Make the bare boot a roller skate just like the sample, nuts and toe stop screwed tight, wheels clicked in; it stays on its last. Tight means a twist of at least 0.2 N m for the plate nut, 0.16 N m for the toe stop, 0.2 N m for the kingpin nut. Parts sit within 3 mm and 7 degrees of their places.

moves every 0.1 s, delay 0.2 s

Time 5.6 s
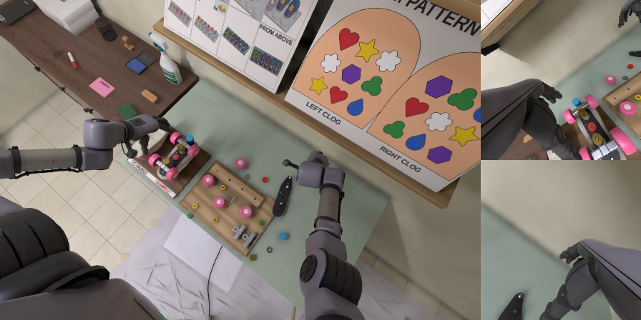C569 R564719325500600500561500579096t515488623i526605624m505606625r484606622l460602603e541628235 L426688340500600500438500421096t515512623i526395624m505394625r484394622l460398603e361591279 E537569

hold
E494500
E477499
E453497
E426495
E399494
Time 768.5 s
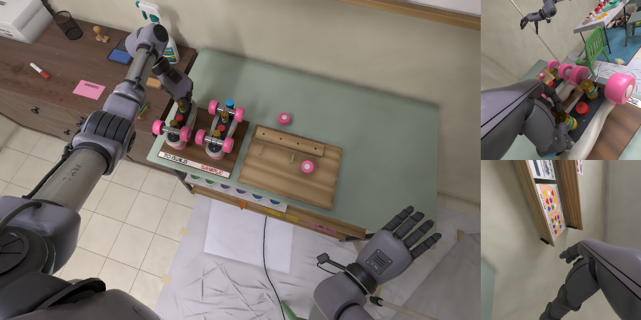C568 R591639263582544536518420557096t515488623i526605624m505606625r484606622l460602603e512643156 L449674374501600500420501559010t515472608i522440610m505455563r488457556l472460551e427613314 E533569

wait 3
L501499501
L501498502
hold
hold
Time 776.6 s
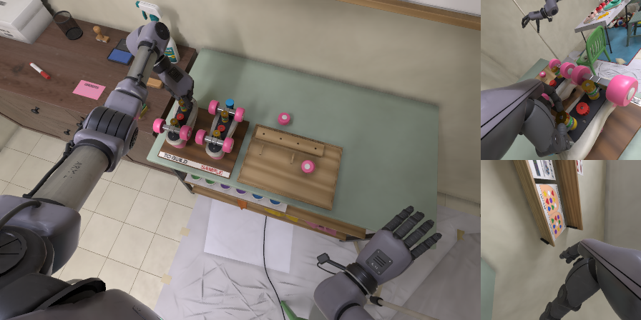C568 R591639263582544536518420557096t515488623i526605624m505606625r484606622l460602603e512643156 L449674376499600500412500548012t514473608i522437610m505455563r488457556l472460551e422616311 E533569

L498500500500451499500t500506500i500496499
L499500500500452499500t500504500
L499500499501453499500t500501500m500500501r500500501l500500501
L500500499501455499500t501499500m500501505r500501505l500501504
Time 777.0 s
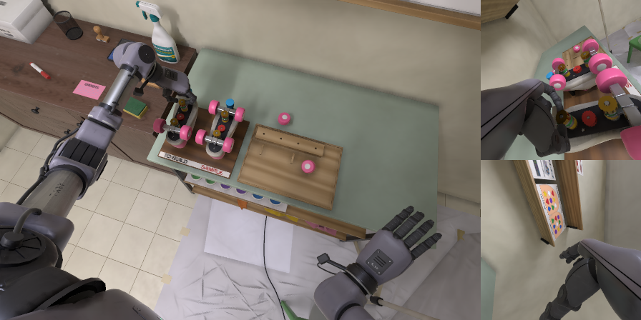C568 R591639263582544536518420557096t515488623i526605624m505606625r484606622l460602603e512643156 L448674377499600499403498478017t514477608i523434609m505455563r488457556l472460551e402624295 E533569

L500501499501454499500t501498500m500502507l501502505
L499501499501453499500m500502508r500501505l501502506
L499501499501451500500m500500506r500501505
L499501499500451501500m500499504r500501505l500500503
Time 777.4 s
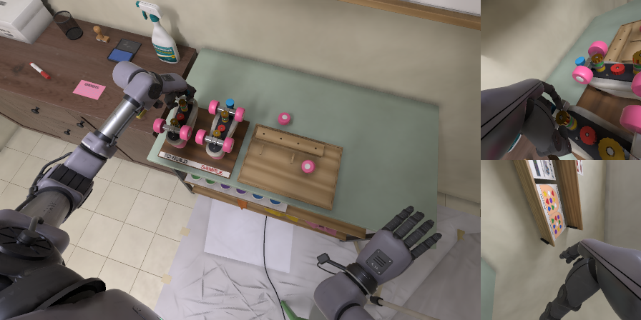C568 R591639263582544536518420557096t515488623i526605624m505606625r484606622l460602603e512643156 L448674376500600499440499420017t515476608i523432609m505457568r488458560l473462555e401631283 E533569

L500500499500451501500l500500502
L499500499500451501500
L499501499500451501500m500500501
L500500499500450501500
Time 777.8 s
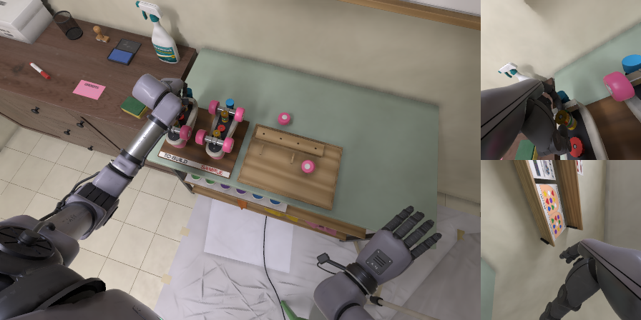C568 R591639263582544536518420557096t515488623i526605624m505606625r484606622l460602603e512643156 L448674376501600499509499400017t515475608i523432609m505456573r489460566l473462559e418640278 E533569

L501500498500451502500
L501500498499449502500
L501500499499449501500
L501500499499450501500
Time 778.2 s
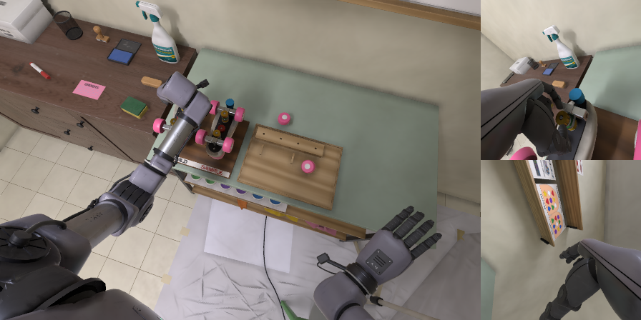C568 R591639263582544536518420557096t515488623i526605624m505606625r484606622l460602603e512643156 L447674375501600500574499433017t515476608i523432609m505456574r489459566l473462559e438639284 E533569

L501500498499462502500
L501499499500481502500
hold
hold
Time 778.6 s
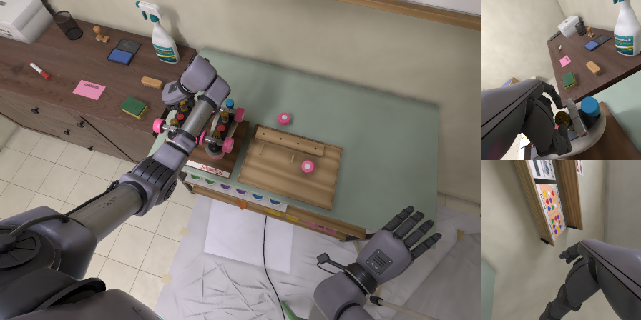C568 R591639263582544536518420557096t515488623i526605624m505606625r484606622l460602603e512643156 L448674375500600500599500489017t515476608i523432609m505456574r489459566l473462559e449632294 E533569

L500500500499500500500
hold
hold
hold
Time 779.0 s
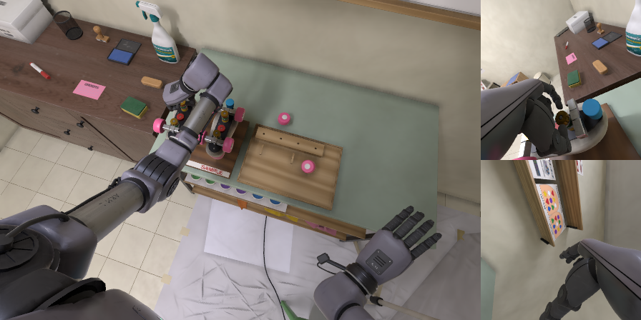C568 R591639263582544536518420557096t515488623i526605624m505606625r484606622l460602603e512643156 L448674375500600500600500491017t515476608i523432609m505456574r489459566l473462559e449631294 E533569

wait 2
L500501499
hold
L500500500
hold
Lt501498500i500501500
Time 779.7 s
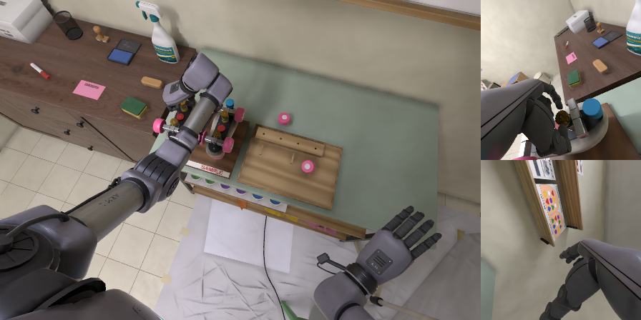C568 R591639263582544536518420557096t515488623i526605624m505606625r484606622l460602603e512643156 L448674374500600500600500491017t515476608i523432609m505456574r489459566l473462559e449632294 E533569

Lt501495500i500505500
hold
L500500501t500501500i499505500
L499500501i500505500
Lt500500499i500501500
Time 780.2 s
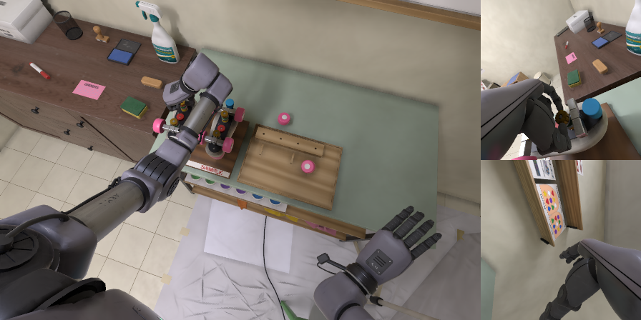C568 R591639263582544536518420557096t515488623i526605624m505606625r484606622l460602603e512643156 L448674375500600500600500491012t515473608i522436609m505456574r489459566l473462559e449631294 E533569

Lt501495499i500502499m500500498r500500499l500500499
Lt501492498i500504497m500500497r500500497l500500497
Lt501492498m500500497
Lt501491498i500507497m500500497r500500497
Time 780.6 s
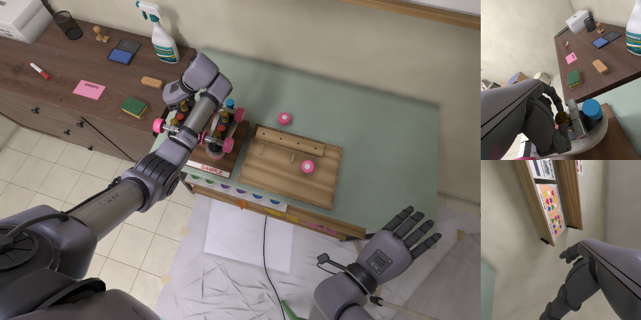C568 R591639263582544536518420557096t515488623i526605624m505606625r484606622l460602603e512643156 L448674375500600500600500491011t515473608i522438609m505456573r489459565l473462558e449631294 E533569

Lm500500497r500500497l500500498
Lm500500497l500500498
Lm500500497r500500497l500500498
Lm500500497l500499498
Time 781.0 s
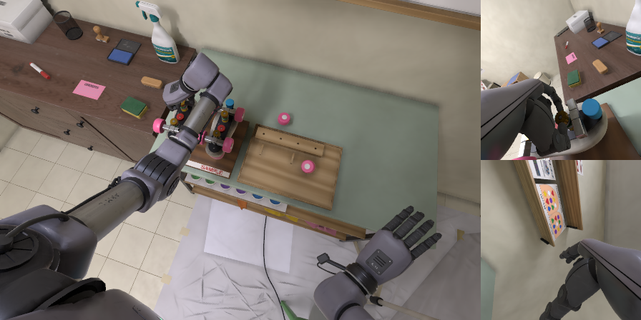C568 R591639263582544536518420557096t515488623i526605624m505606625r484606622l460602603e512643156 L448674375500600500600500491010t515473608i522439609m505456569r489459561l473462555e449631294 E533569

L499500500500503500500m500500497r500499497l500499498
L499500501501521499500
L499500501501540499500m500500497r500499498l500499498
L498500501501549500500
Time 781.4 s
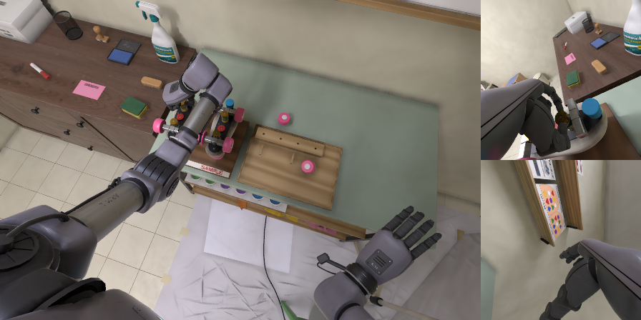C568 R591638263582544536518420557096t515488623i526605624m505606625r484606622l460602603e512643156 L448674375501600500597499478010t515472609i522439609m505456565r488459558l473461553e447634292 E533569

L498500502501550500500t502492497m500499498r500499499
L499500502501550500500
L499500502501550500500
L500500502500550500500
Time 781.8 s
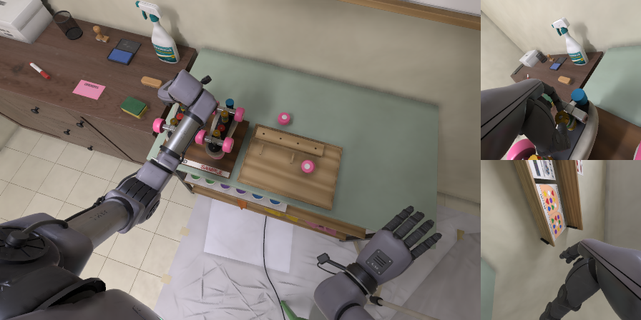C568 R591639263582544536518420557096t515488623i526605624m505606625r484606622l460602603e512643156 L447674376500600500557500418011t515472608i522439609m505455563r488458556l472461552e431641280 E533569

L500500502500549500500
L500499502500549499500
L501499501500550499500
L501499501500549498500
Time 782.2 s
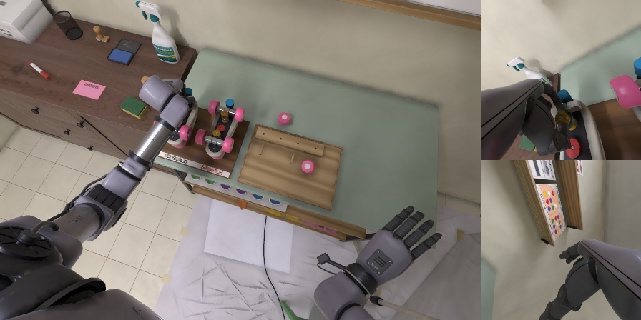C568 R591639263582544536518420557096t515488623i526605624m505606625r484606622l460602603e512643156 L448674376499600500484500401011t515472608i522438609m505455563r488457556l472461551e410637279 E533569

L501499501500548498500
L501499501500547499500
L501499501500546499500
L501499501499547499500
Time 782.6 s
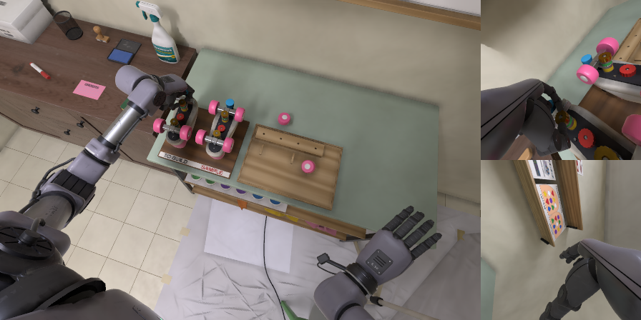C568 R591639263582544536518420557096t515488623i526605624m505606625r484606622l460602603e512643156 L448674376499600501423500436011t515472608i522438609m505455563r488457556l472461551e399628287 E533569

L500499501499548499500
L500499500500549500500
L500499500500549500500
L500499500499548500500
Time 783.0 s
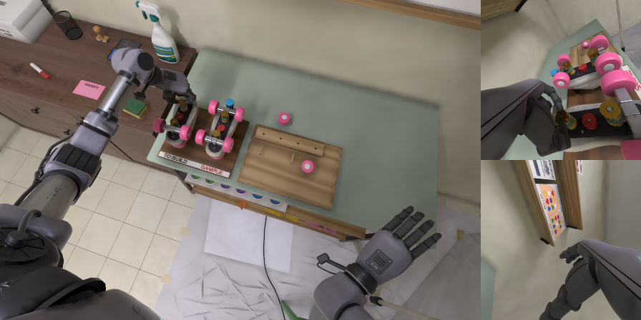C568 R591639263582544536518420557096t515488623i526605624m505606625r484606622l460602603e512643156 L449674377500600501400500503010t516472608i522438609m505455563r488457556l472461551e409621301 E533569

L501499499499546501500
L501498498499529501500
L501498499499512500500
L500499499
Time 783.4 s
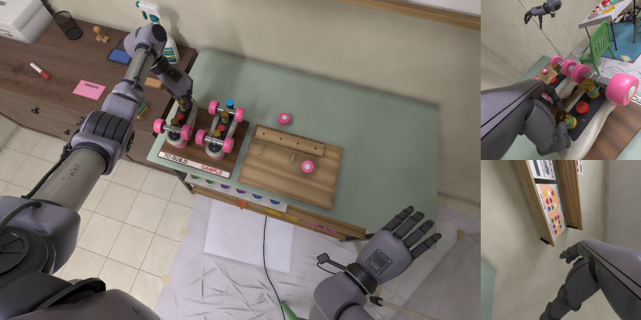C568 R591638263582544536518420557096t515488623i526605624m505606625r484606622l460602603e512643156 L449674376501600501420500560010t516471608i522438609m505455563r488457556l472461551e429611315 E533569

L500499499499500501500
hold
Lt501495498i500506497l500499499
L500499500500499500500t501498499i500502499l500499500
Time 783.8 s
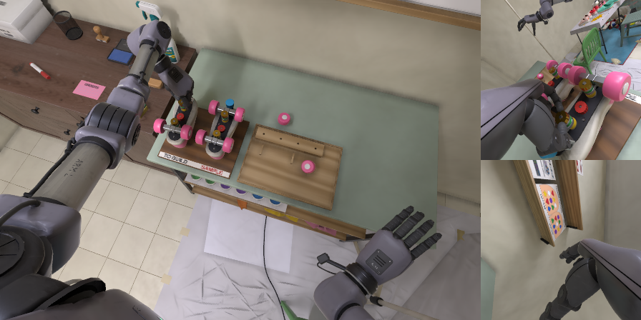C568 R591639263582544536518420557096t515488623i526605624m505606625r484606622l460602603e512643156 L449674376500600500421500561010t515472608i522438610m505455563r488457556l472461551e430610316 E533569

L500499500500496500500t501500500i500499500l500501500
L499500501500480500500t500501500l500501501
L498500502500462500500i500499500
L498501500500453500500t500501500i500499500
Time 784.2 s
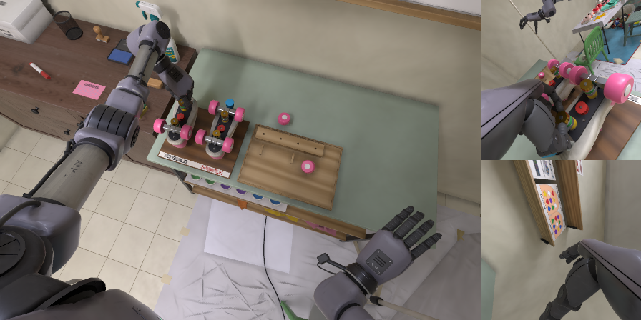C568 R591638263582544536518420557096t515488623i526605624m505606625r484606622l460602603e512643156 L449674377500600501414500550012t516473608i522437610m505455563r488457556l472461551e426614313 E533569

L499500500500451499500t500503500i500498500
L499499501500450498500t500504500i500496499
L499500500500452498500
L499501500500453499500t500501500i500497500m500501505r500501504l500501503
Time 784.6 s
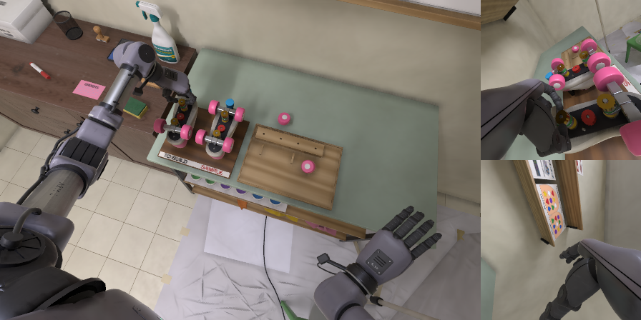C568 R591639263582544536518420557096t515488623i526605624m505606625r484606622l460602603e512643156 L448674377499600500402499481016t515475608i523434610m505455563r488457556l472461552e404623297 E533569

L499500500501455499500t500499500m500502507r500502506l500501505
L499500500501453499500m500501509r500502507
L499501499501452500500m500500506r500501505l500501504
L500501499501450500500m500499504r500500504l500501503
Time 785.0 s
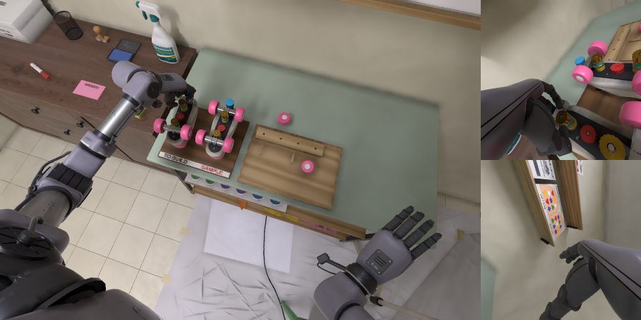C568 R591639263582544536518420557096t515488623i526605624m505606625r484606622l460602603e512643156 L448674377500600499438500422017t515476608i523431610m505457570r489459562l473462556e399630284 E533569

L500500500501449500500r500500502
L499500500500450501500
L499500499500451501500m500500501
L500501498500449501500
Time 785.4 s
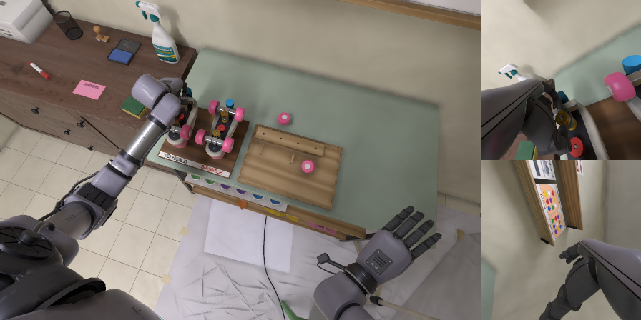C568 R591639263582544536518420557096t515488623i526605624m505606625r484606622l460602603e512643156 L447674376502600500508500400017t515476608i523431610m505456573r489460566l473463559e415639278 E533569

L500501498499450501500
L501500499499449501500
L501500499499449502500
L501500499499450502500i500501500
